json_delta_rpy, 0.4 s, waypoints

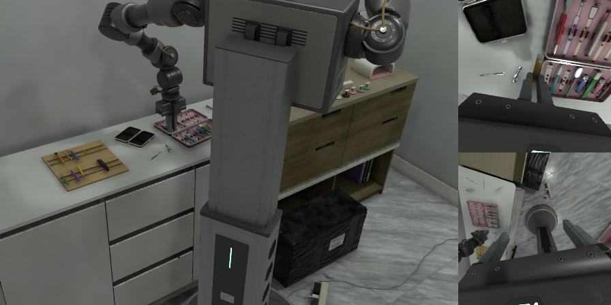R 456 15 1273, 0 0 -100, 0 -100 0, 110. L 300 466 833, -3 -6 -100, 90 -43 0, 10. Base. Camera -1187 -377 1828, 78 31 -54, 41 -91 6

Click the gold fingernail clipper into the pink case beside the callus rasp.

{"right": {"position": {"x": 0.0, "y": -0.1, "z": 0.0}}, "left": {"position": {"x": 56.1, "y": -64.9, "z": -16.5}, "rotation": {"roll": 3.0, "pitch": -1.4, "yaw": 3.6}, "grip": 0.00}, "base": {"forward": 0.1, "left": 0.1, "turn_left": 0.0}}
